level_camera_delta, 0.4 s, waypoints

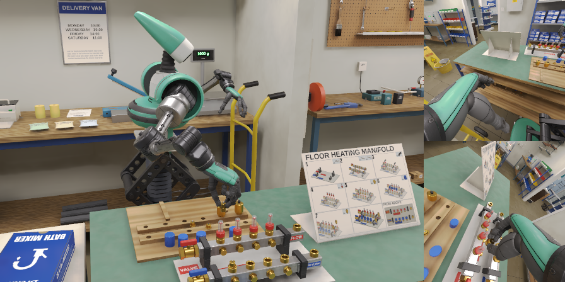R 40 515 1008, 0 100 1, 99 0 13, 9, tips 16 32 124, 24 55 126, 6 56 125, -10 42 58, -22 41 53. L 96 461 1846, -25 84 -47, -86 3 52, 96, tips 15 12 123, 21 -106 124, 4 -106 125, -13 -107 122, -28 -104 102. Base. Camera 724, 0 31 95, 100 -1 0

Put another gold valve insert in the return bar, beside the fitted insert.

R558540421498557500491t501507498i499495498m500498499r500500500l500500500 L500500500 B500500500
